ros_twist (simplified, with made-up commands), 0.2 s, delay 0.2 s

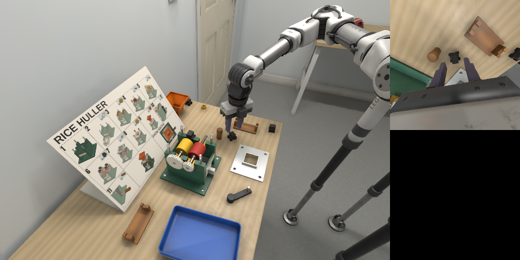R 585 -158 65, 0 1 -100, -87 -50 0, 42. Base. Camera 669 437 614, 8 -71 -69, -100 -9 -2

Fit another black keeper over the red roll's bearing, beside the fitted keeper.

twist: {linear: {x: 0.000, y: 0.000, z: 0.000}, angular: {x: 0.00, y: 0.00, z: 0.00}}
gripper: {position: 0.042}
cmd_vel: {linear: {x: 0.000, y: 0.000}, angular: {z: 0.00}}
